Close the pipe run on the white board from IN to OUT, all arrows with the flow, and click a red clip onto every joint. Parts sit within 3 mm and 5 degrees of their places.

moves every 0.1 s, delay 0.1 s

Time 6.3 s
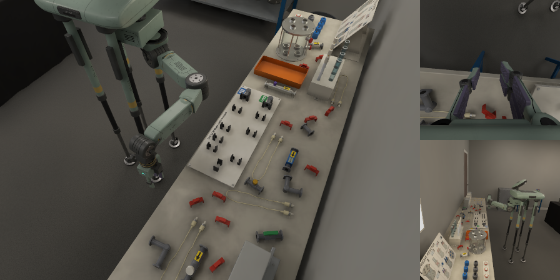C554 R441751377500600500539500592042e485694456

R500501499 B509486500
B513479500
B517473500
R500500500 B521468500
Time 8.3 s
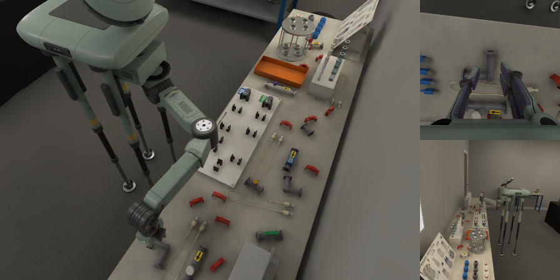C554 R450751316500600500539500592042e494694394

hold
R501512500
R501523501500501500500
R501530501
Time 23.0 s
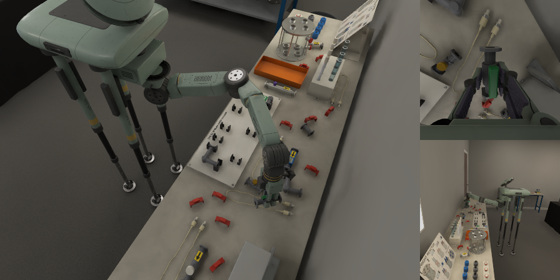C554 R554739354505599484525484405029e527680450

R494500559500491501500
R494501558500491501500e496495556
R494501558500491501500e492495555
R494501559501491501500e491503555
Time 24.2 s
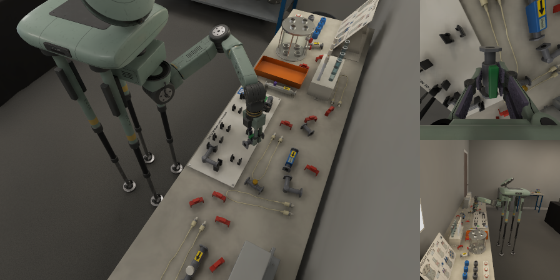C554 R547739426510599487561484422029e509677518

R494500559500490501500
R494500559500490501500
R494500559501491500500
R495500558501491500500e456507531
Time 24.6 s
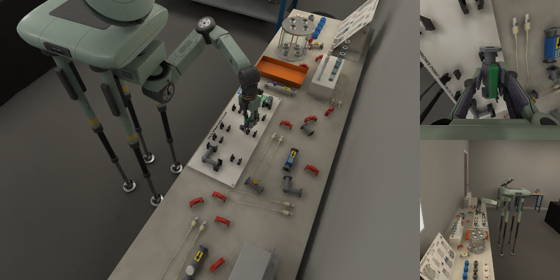C554 R544739449511599488571484431029e493678535

R495500558500491501500e457508526
R495501559500490501500e455511525
R494502559501490500500e455509521
R494505558501491500500e456508517
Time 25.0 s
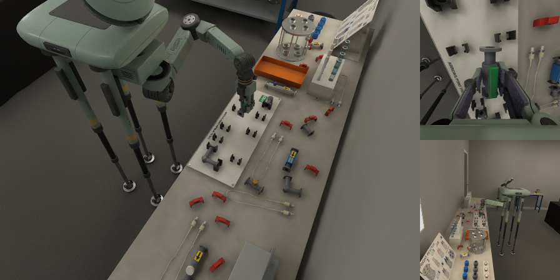C554 R542739473512599490579484441029e474681547

R495509554500491500500e460509513
R496516543500493500500
R497522530501494500500
R499519515
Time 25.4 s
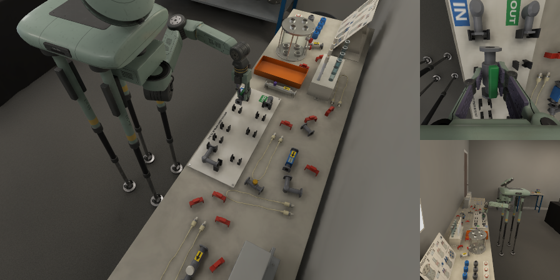C554 R539743495514599491586484451029e458686553

R500512505
R500506500
R500504499
R500502499
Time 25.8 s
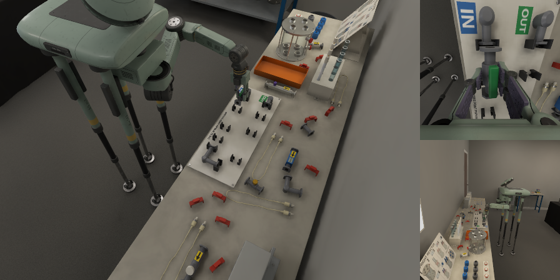C554 R539749499514599493587484453029e456688554

hold
hold
hold
R500501500
R500503500500499501500
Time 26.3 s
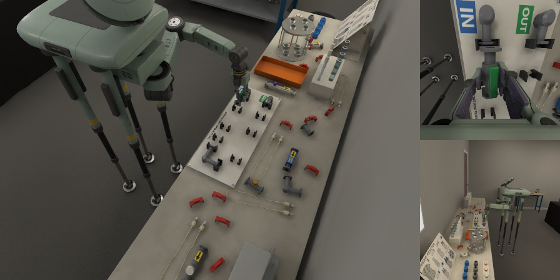C554 R539749499514599493587484453029e456688554

R500505500
R500506500
R500506500
R500506500
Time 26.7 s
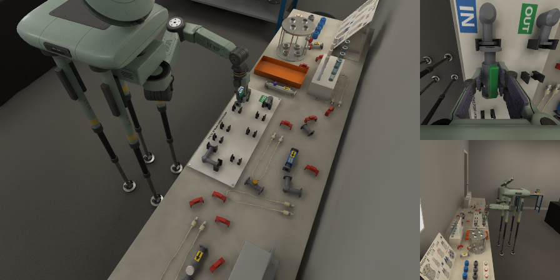C554 R539751499513599493587485454029e456689554

R500506500
R500506501
R501505501
R500505501
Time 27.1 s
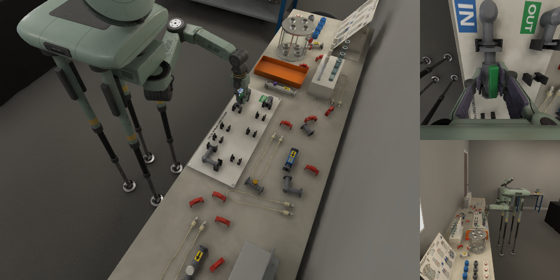C554 R539754499513599493587485454029e457690554

R500506500
R500506500
R500506500
R500506500
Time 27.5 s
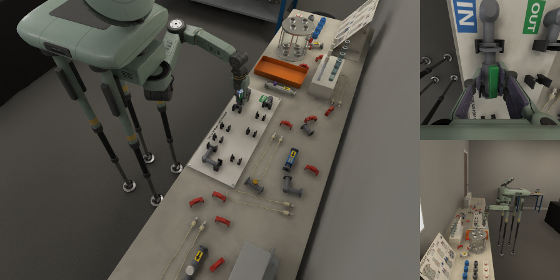C554 R539756499513599493587485454029e457691554

R500506500
R500505500499500500500
R500505500
R500506500
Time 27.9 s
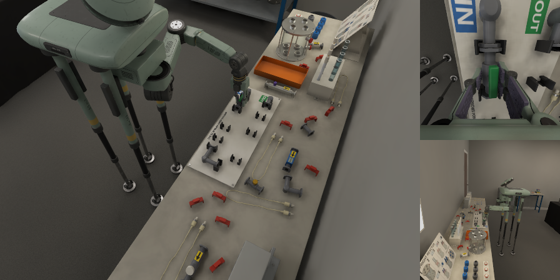C554 R539759499513599492587485454029e457692555

hold
hold
hold
R500500500500500500515
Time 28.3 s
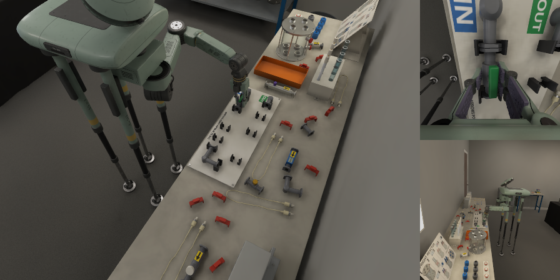C554 R539760499513599492587485454029e457693555

hold
hold
hold
hold
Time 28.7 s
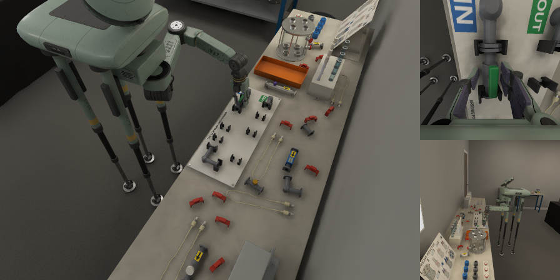C554 R539760499513599492587485454045e457693555

hold
R500494500
R500481500
R502468496500502500497
R505458487500506501500
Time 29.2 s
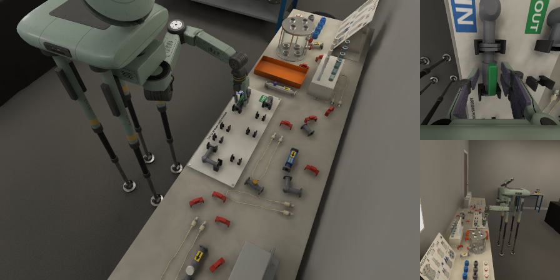C554 R539757499513599492587485454045e456692554

R510462473501511501500
R516474458501514502500
R519489449501515502500
R520497446501516502500
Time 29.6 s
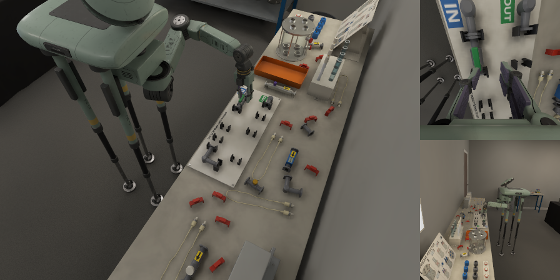C554 R543742489511599492581486443042e466684551

R520500446501516501500e553499475
R520500446501516500500e552501471
R521500446501516500500e550502468
R521500445501516501500
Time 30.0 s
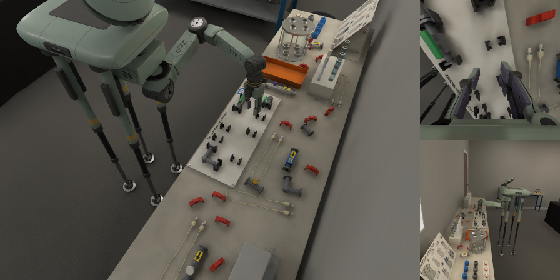C554 R551741467507599492566489426042e488683540

R520501447501515501500
R520500447501516500500
R521500446501516500500
R521500446501516500500
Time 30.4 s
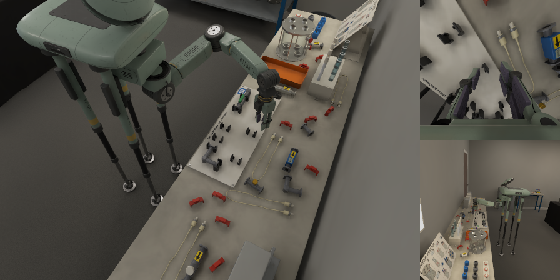C554 R560741445503600492548492412042e507683524

R521500445501516500500
R521500445502516499500
R521500446502515499500
R521500446501516499500
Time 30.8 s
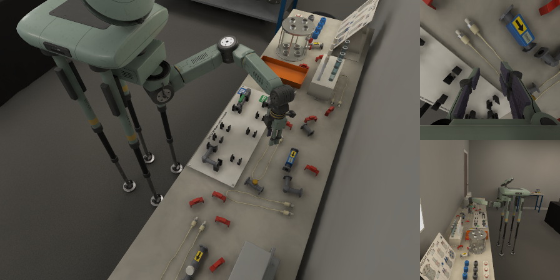C554 R569742423501600494527494404042e521684503

R521500446501516500500
R522500446501516499500
R522500447502515499500
R521500448502515499500
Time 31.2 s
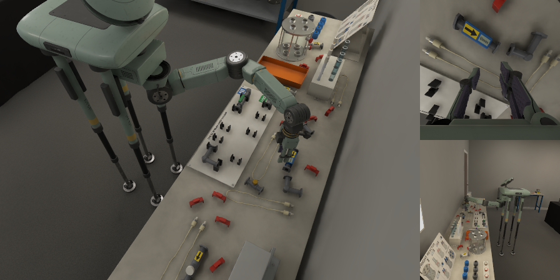C554 R577741400499600497504497400042e529686478

R521502447501516499500
R522505449501516498500
R517510460501512498500
R510516474501508498500
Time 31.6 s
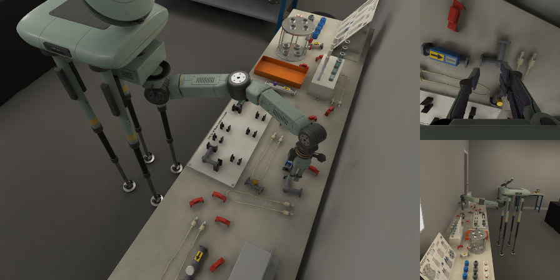C554 R585742379499600499482499402042e528689448

R506518492500504498500
R504514499
R502510501
R501505500500500500500
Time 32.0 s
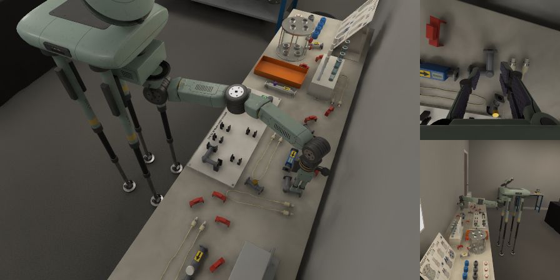C554 R588748372500600500474500403042e526693437

R501503500
hold
hold
hold
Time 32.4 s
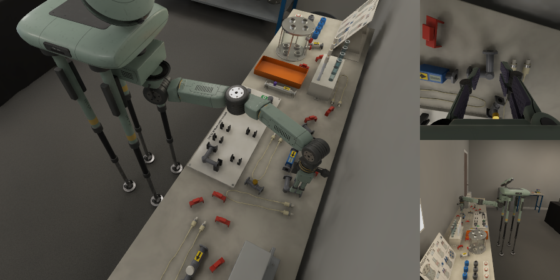C554 R588750372500600500474500403042e526694437

hold
hold
R500512501
R500524501
R500531501
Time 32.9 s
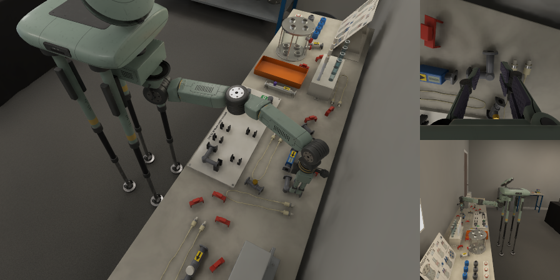C554 R588753372500600500474500403042e526695438

R499528500500500500460
R499519500
R500511500
hold
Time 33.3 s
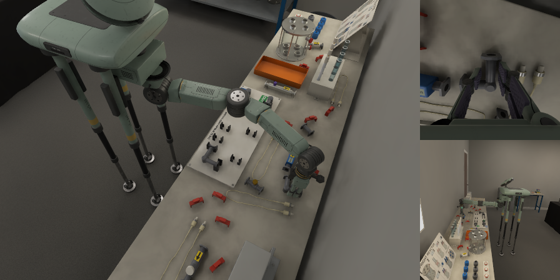C554 R588763372500600500474500403031e527700439

hold
hold
R500500500
hold
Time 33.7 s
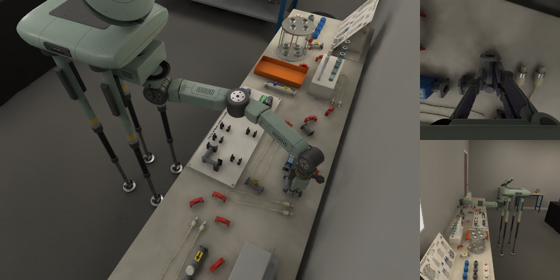C554 R588763372500600500474500403019e527701439

hold
R500486500
R499473500500499500500
R495462502500495500500
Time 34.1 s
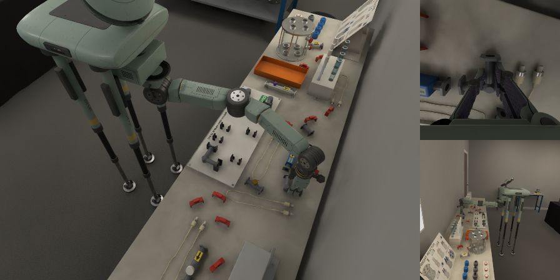C554 R588760372500600500474500403019e527700439

R490462505500490500500
R483466508500485500500
R474474512500481501500
R468482514500480501500
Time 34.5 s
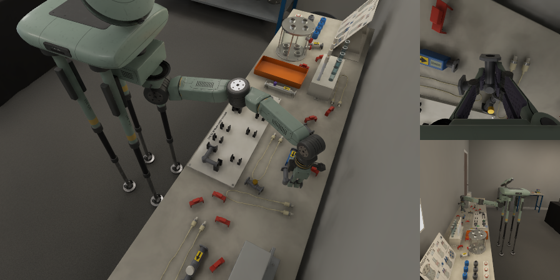C554 R583746374501600500490500401019e528691445

R465487516500479501500
R464491516500479501500
R463494517500479501500
R463496517500479501500
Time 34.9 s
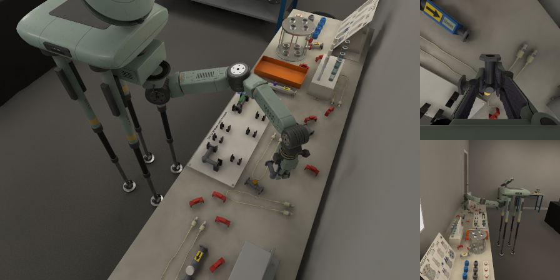C554 R569740381501600500519499402019e529685461

R463498516500479501500
R463499516500479501500e497494526
R463500516500480502500
R462501517500479502500
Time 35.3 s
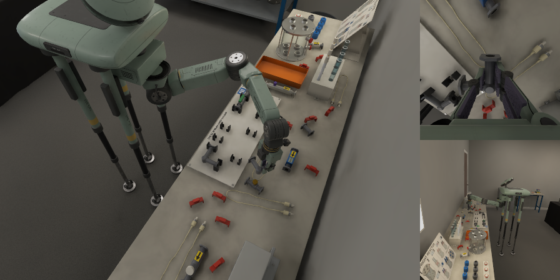C554 R554740387501600500547499412019e528681473

R464501516501479501500
R463502516501479501500
R463503516500480501500
R464506516500479501500
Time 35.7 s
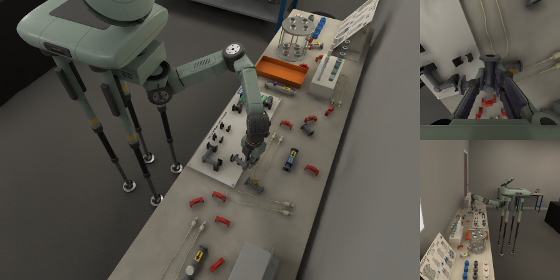C554 R539740394501600500571500429019e525677482

R465509516500479501500
R473515512500483501500
R481519508500487500500
R490518504500492501500
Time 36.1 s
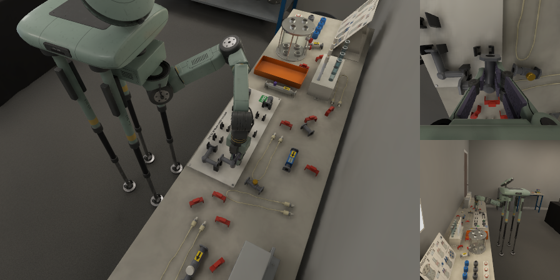C554 R526745400500600500587500450019e522673489

R496513502
R500507500
R501504500
hold
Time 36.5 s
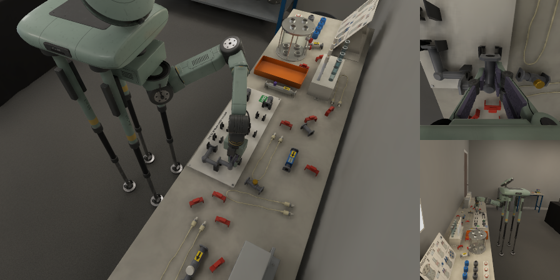C554 R524750401500600500589500454019e523674490

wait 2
R500501500
R500502500
R501504500
R501505500
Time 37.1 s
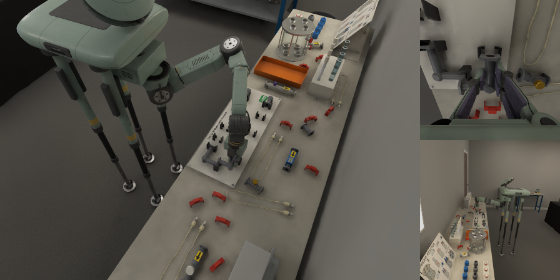C554 R524750401500600500589500454019e523675490

R500506500
R498506500500500499500
R498506501
R499506500
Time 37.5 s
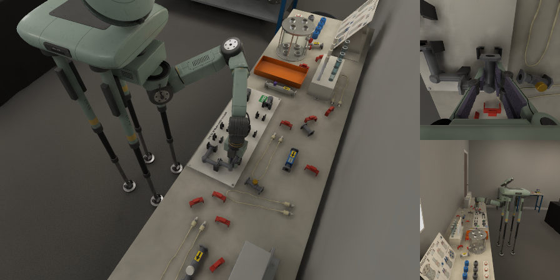C554 R524753401500600500589500454019e523675490

R500506500
R500506500
R500505500
R500506500
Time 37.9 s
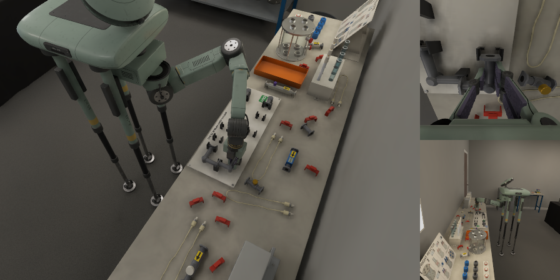C554 R524755401501600500589499454019e523676490

R500506500
R500506500
R500505500e502506501
R500506500
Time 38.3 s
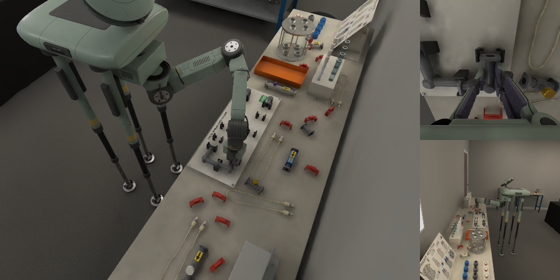C554 R524758401501600500589500454019e524677489

R500506500
R500506500
hold
hold
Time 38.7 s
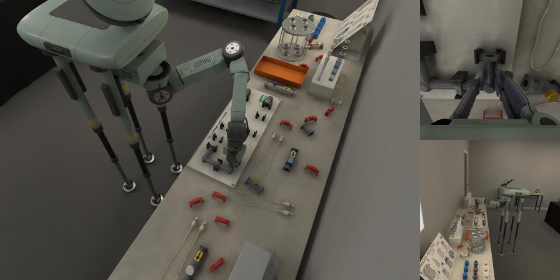C554 R524760401501600500589499454019e525679489

hold
R500501500500500500516
hold
hold
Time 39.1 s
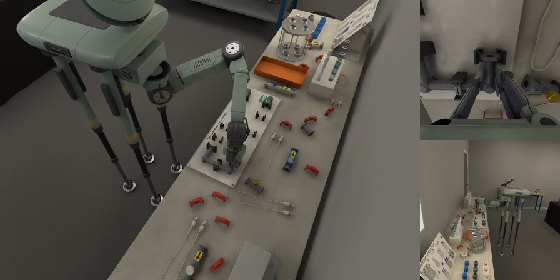C554 R524760401501600500589499454021e525680489

hold
hold
hold
R500493500
R500482500
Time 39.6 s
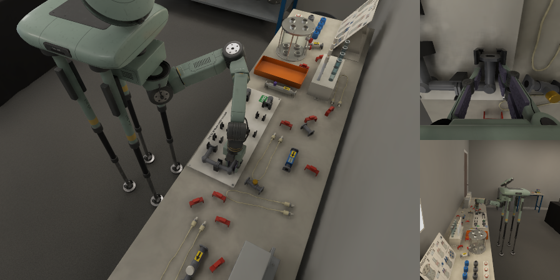C554 R524761401501600500589499454035e525680489

R501469495500500500516
R500460487
R499461473
R499470459
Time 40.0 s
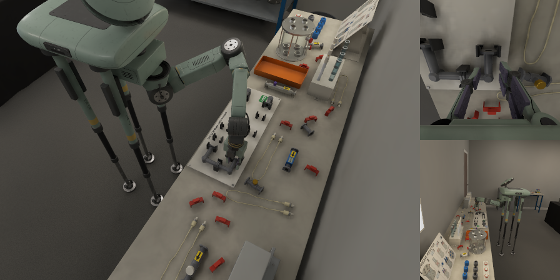C554 R524749399501600500589499454041e523674488

R497481449
R495490446500501500500
R493495444
R492498446e501507447
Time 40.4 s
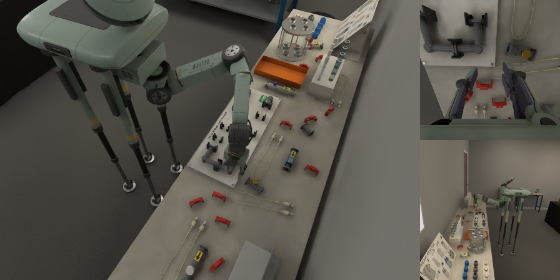C554 R523740380500600500589500454051e525671470

R489500445
R487501446
R484501445
R482500447
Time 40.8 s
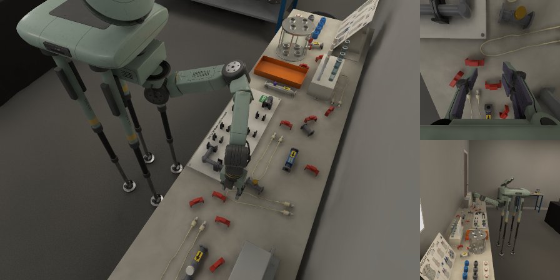C554 R519740357500600500588500453051e524674447

R480500449
R478500449499501500500
R475501449
R473501450
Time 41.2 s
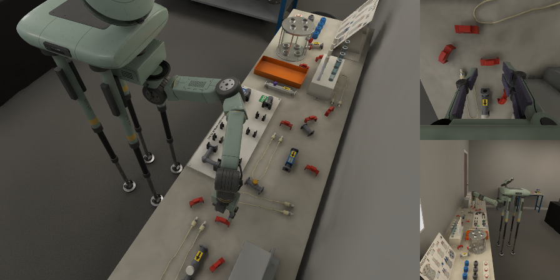C554 R511739336500600500588500453051e517677426

R472501453
R469501453
R468501454
R467501455
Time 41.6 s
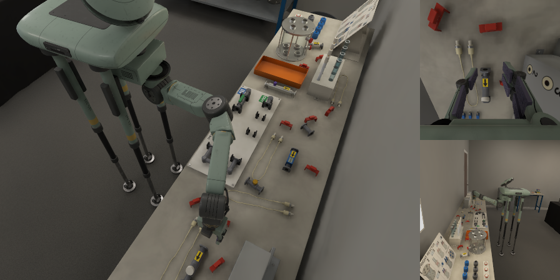C554 R499740316499600500588501453051e504681406

R469501461
R475502470
R485503481
R493506491
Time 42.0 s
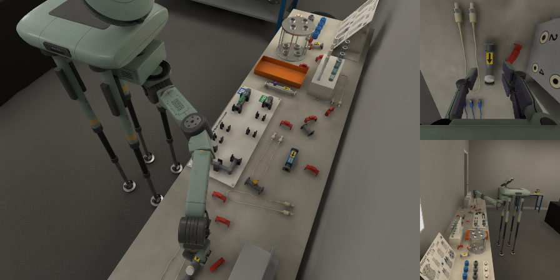C554 R486740300500600500588500453051e486685390

R499506498
R501505500
hold
R500501500
